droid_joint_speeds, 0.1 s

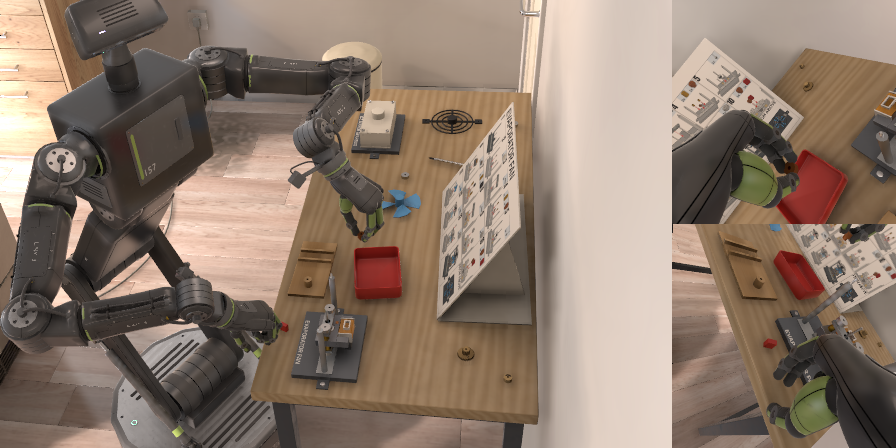R joints 56 52 -62 104 86 -60 -26, 462 -159 903, 0 0 -100, 36 93 0, 27, tips 15 26 124, 24 68 125, 7 68 126, -10 40 66, -22 40 59. L joints 85 34 -78 106 52 -91 76, 535 111 1027, 0 0 -100, -99 -13 0, 7, tips 15 -33 124, 24 -57 125, 6 -53 125, -10 -43 56, -22 -42 51. Torso joints 437. Base. Camera 1350 -926 2193, -49 58 -65, 80 60 -7

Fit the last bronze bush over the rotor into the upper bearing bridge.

[-0.07, -0.01, -0.03, -0.04, -0.04, 0.07, -0.05, 0.73, 0.000, 0.000, 0.000, 0.000, 0.000, 0.000, 0.000, 0.000, 0.000, 0.000, 0.000, 0.000, 0.000, 0.000, 0.000, 0.06, -0.81, -0.13, -0.81, -0.17, -0.13, 0.34, 1.00, 0.000, 0.000, 0.000, 0.000, 0.000, 0.000, 0.000, 0.000, 0.000, 0.000, 0.000, 0.000, 0.000, 0.000, 0.000, 0.039, 0.000, 0.000, 0.00]
